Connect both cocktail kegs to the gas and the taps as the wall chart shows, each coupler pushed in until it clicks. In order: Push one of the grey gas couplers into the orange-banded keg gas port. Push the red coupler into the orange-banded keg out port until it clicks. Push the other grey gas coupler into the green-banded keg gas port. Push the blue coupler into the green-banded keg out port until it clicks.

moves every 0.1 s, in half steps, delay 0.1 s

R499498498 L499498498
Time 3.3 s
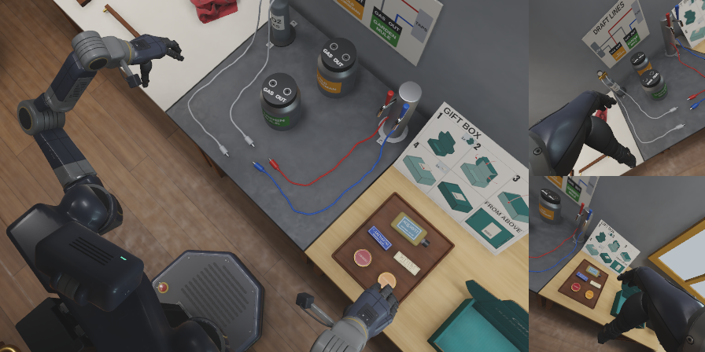C573 R530772257500600500574500567096t515488623i521606624m504606625r487607622l472604602e496774185 L410776408500600500425500433096t515512623i521394624m504394625r487393622l472396602e332775376

R497494499 L499494498
R497480499e501482502 L497480499e500482500
R499462498e501464502 L496462497e500466500
R498452496e501456502 L496452497e503456501
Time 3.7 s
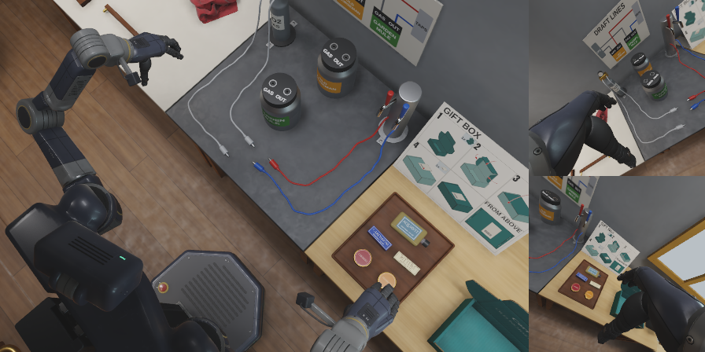C573 R531769258500600500574500567096t515488623i521606624m504606625r487607622l472604602e496772186 L410773408500600500425500433096t515512623i521394624m504394625r487393622l472396602e332773376

R496454497e501458502 L498454496e504458503
R497460499e501460502 L499458498e501460502
R499470498e501466497 L499470498e497466499
R499486498e500486496
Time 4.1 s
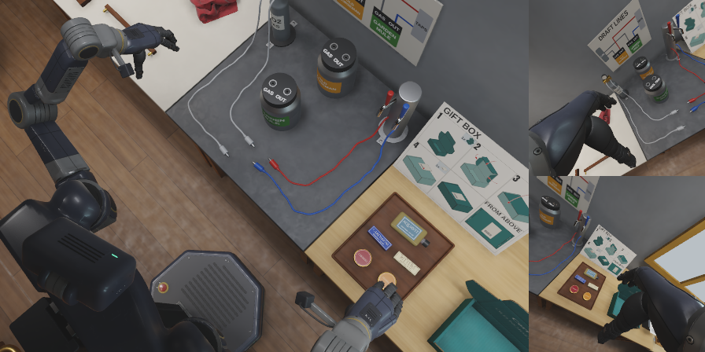C573 R530759258500600500574500567096t515488623i521606624m504606625r487607622l472604602e496763186 L410764408500600500425500434096t515512623i521394624m504394625r487393622l472396602e332763376

Re499496498 L497498499
hold
L499496498
hold
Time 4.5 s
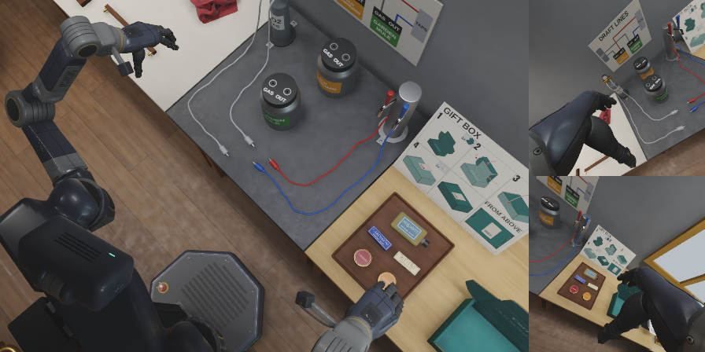C573 R530758257500600500574500567096t515488623i521606624m504606625r487607622l472604602e496761185 L410763408500600500425500433096t515512623i521394624m504394625r487393622l472396602e332761376

hold
L499498498
L503500496501502497500
L511502494500506496500
L516504491501510493500e510524510
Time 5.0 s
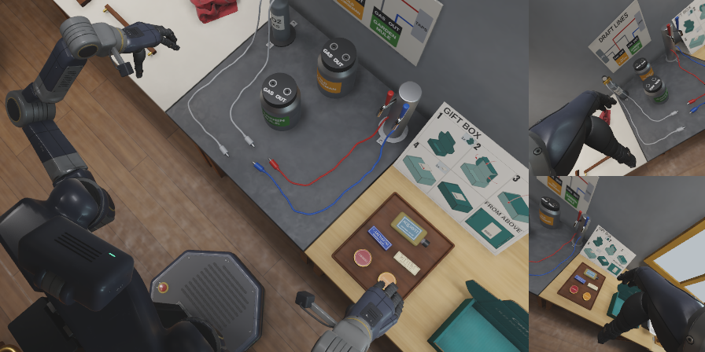C573 R530758257500600500574500567096t515488623i521606624m504606625r487607622l472604602e496760185 L411763407501600500425501434096t515512623i521394624m504394625r487393622l472396602e332762376

L523504488501512488500e520534516
L528506485500514487500e523540517
L532506483499516485500e528548519
L535508481499518482500e532552517
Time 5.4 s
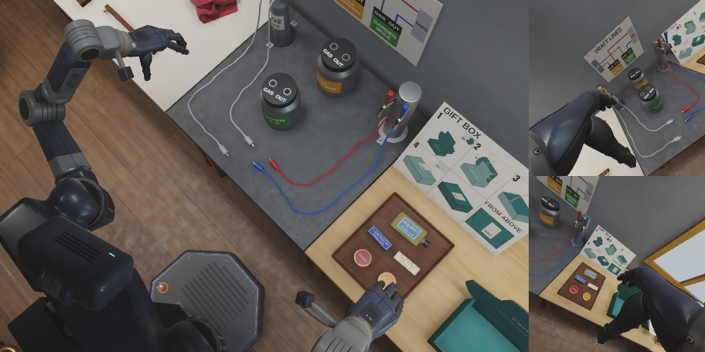C573 R530758258500600500574500567096t515488623i521606624m504606625r487607622l472604602e496760185 L417764405509600499419507442096t515512623i521394624m504394625r487393622l472396602e335768379

L538508477499518482500e535556515
L539508476499518478500e542564514
L542508473498520476500e544570510
L542512473497520474500e553576505
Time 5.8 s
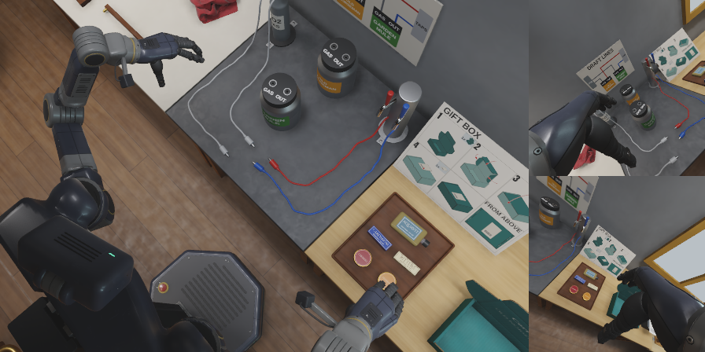C573 R530759257500600500574500567096t515488623i521606624m504606625r487607622l472604602e496760185 L426766400524597496414520454096t515512623i521394624m504394625r487393622l472396602e343781382

L541510471496520472500e558582498
L537514468494518472500e561588490
L536516469493516470500e562588480
L534520470493512470500e562588471
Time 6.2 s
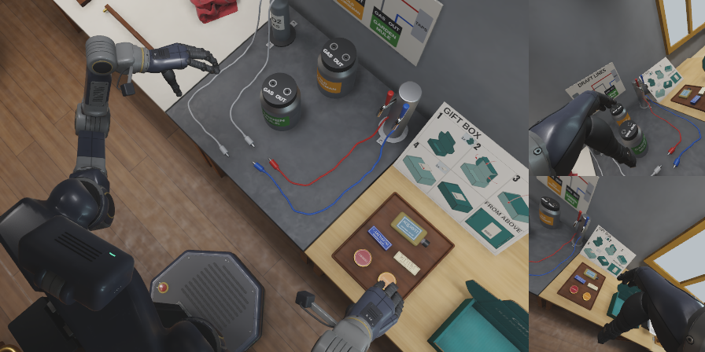C573 R530758258500600500574500567096t515488623i521606624m504606625r487607622l472604602e496760185 L436769393543589488414537465096t515512623i521394624m504394625r487393622l472396602e355799382

L531524469491510471500e560586460
L528530471489508472500e559584450
L524536473488506474500e558582439
L520542473486502478500e551578431
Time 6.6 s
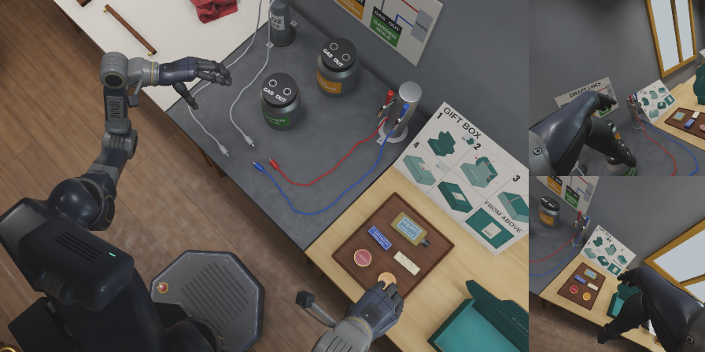C573 R531758257500600500574500567096t515488623i521606624m504606625r487607622l472604602e496760185 L444774387560577478421553468096t515512623i521394624m504394625r487393622l472396602e368818374

L516548475485500481500e545572423
L512554475484498484500e537566416
L507560476484496488500e527560411
L504566473485492492500e517552406
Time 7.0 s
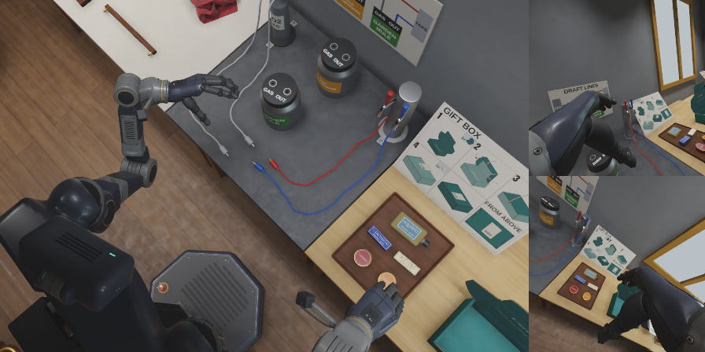C573 R531758257500600500574500567096t515488623i521606624m504606625r487607622l472604602e496760185 L448785381570565471430559461096t515512623i521394624m504394625r487393622l472396602e378834357

L499572473485492497500e508546405
L494574472487492500500e500538407
L488576470486490503500e491530407
L484578470486490508500e482522412
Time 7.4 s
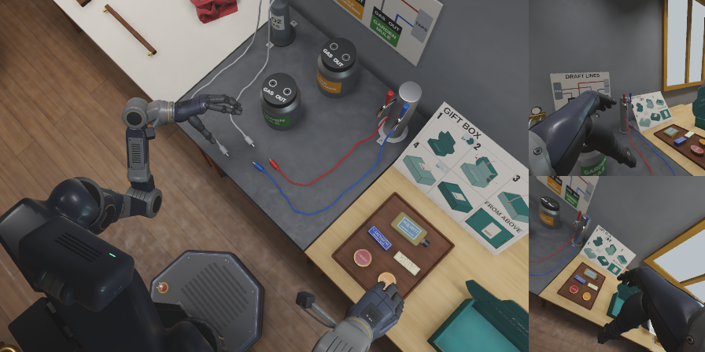C573 R531758257500600500574500567096t515488623i521606624m504606625r487607622l472604602e496760185 L448801375574560469434555450096t515512623i521394624m504394625r487393622l472396602e380845336

L479576470490492510500e476516418
L476574468492492514500e471510425
L472572470492492515500e466504430
L469566472495494516500
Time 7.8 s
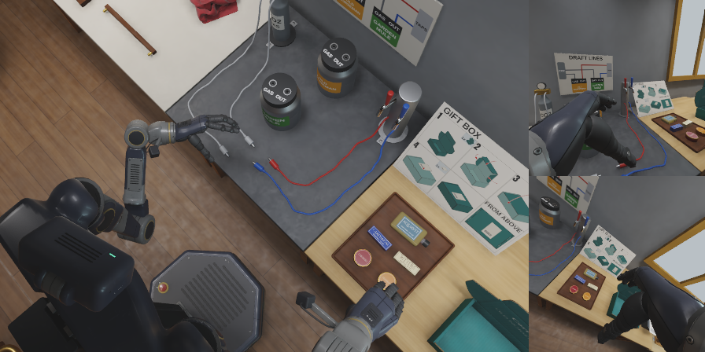C573 R531758257500600500574500567096t515488623i521606624m504606625r487607622l472604602e496760185 L444818368571563469433545441096t515512623i521394624m504394625r487393622l472396602e374849317

L466560471496496518500
L465554473498494517500
L465548478500496516500e464492458
L467542481500498516500e465492469
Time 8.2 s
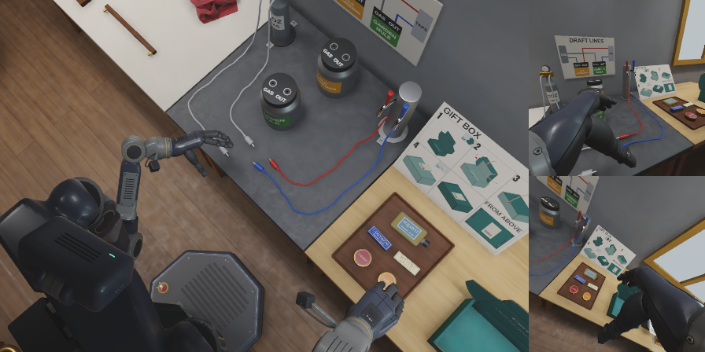C573 R531758257500600500574500567096t515488623i521606624m504606625r487607622l472604602e496760185 L437831363564571470431535437096t515512623i521394624m504394625r487393622l472396602e366848303

L470534482499498514500e471492475
L474528485499498512500e477492478
L478522489500500509500e480494484
L483514493501500506500
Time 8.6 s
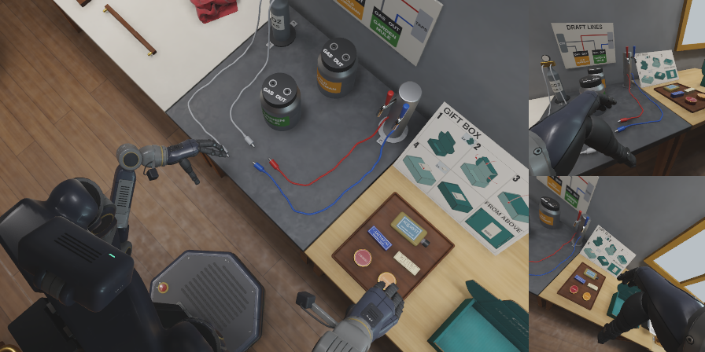C573 R531758257500600500574500567096t515488623i521606624m504606625r487607622l472604602e496760185 L430839359556577471429528436096t515512623i521394624m504394625r487393622l472396602e359846297

L488508495500500504500
hold
hold
L497500499
hold
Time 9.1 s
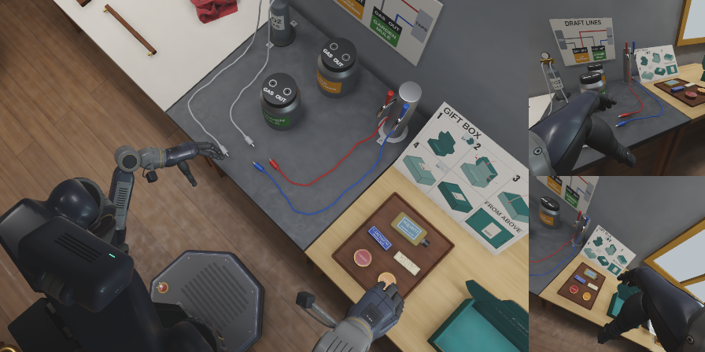C573 R531758257500600500574500567096t515488623i521606624m504606625r487607622l472604602e496760186 L429841358554579471428526436096t515512623i521394624m504394625r487393622l472396602e357845295

hold
hold
hold
L496500500
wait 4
Li501500500r500508501l500501501
Li502500500m501500500r500538496l502520507
Li502500500m502500500r502563471l505552498
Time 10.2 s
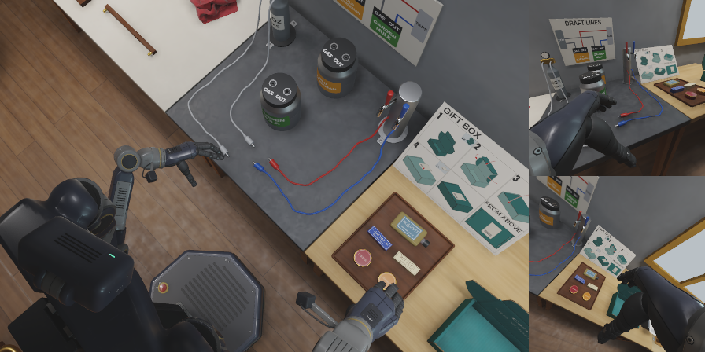C573 R531758257500600500574500567096t515488623i521606624m504606625r487607622l472604602e496760185 L428841358554579471428526436096t515512623i522394624m504394625r488398622l472397603e357845295

Lr502554450l507563471
Lr502527451l505542452
Lr501505473l502513461
Ll500499482
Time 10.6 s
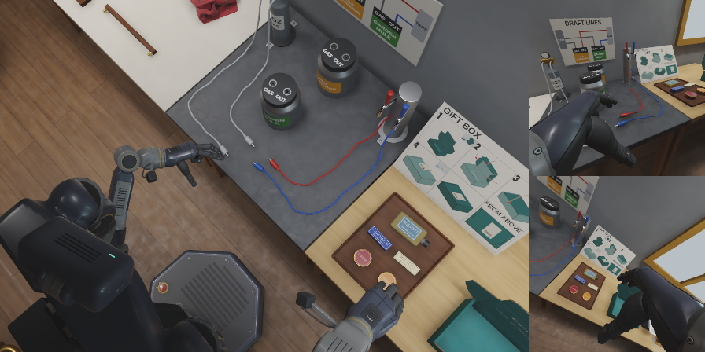C573 R531758257500600500574500567096t515488623i521606624m504606625r487607622l472604602e496760185 L428841358554579471428526436096t515512623i523394624m506394625r489460572l479463570e357845295

Lr501500498
Lr500500498l501500498
R496500502502498499500
R495500507504496498500
R494502515506494499500e511520508
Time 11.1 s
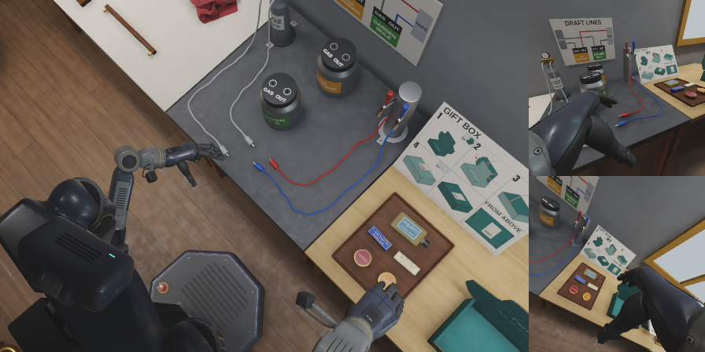C573 R531758257500600500574500567096t515488623i521606624m504606625r487607622l472604602e496761185 L428841358554579471428526436096t515512623i523394624m506394625r490460566l479461560e357845295

R494504519509490500500e517528514
R495504523511488499500e521538518
R493504529514486497500e521540523
R490506533516484496500e522550524 Le498500501
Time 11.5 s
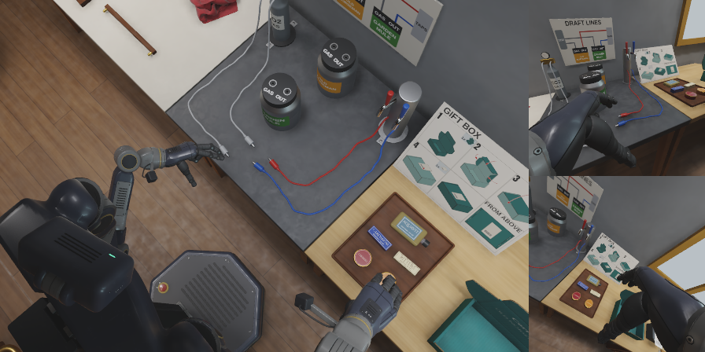C573 R530759262501600507569495572096t515488623i521606624m504606625r487607622l472604602e499766188 L428841358554579471428526436096t515512623i523394624m506394625r490460566l479461560e357845295

R490508535519482497500e523558531
R487508539521482497500e522562536 Le499494498
R485510540524480498500e519570540
R486510542524480498500e517572548
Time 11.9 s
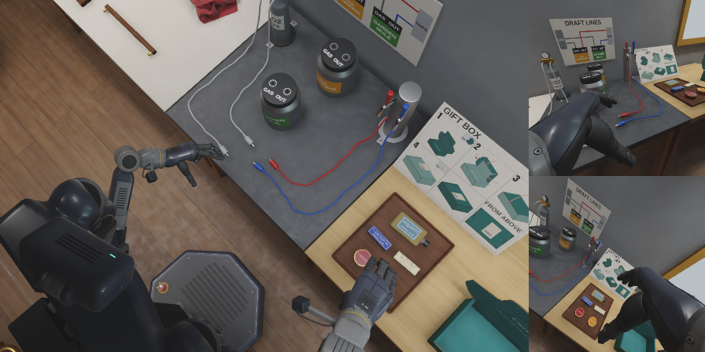C573 R529761270501598521559483579096t515488623i521606624m504606625r487607622l472604602e504779194 L428841358554579471428526436096t515512623i523394624m506394625r490460566l479461560e357846295

R486514542527482499500e512580555
R483514544530482500500e505582559
R482518542530484502500e497586565
R483520541529486503500e489586567
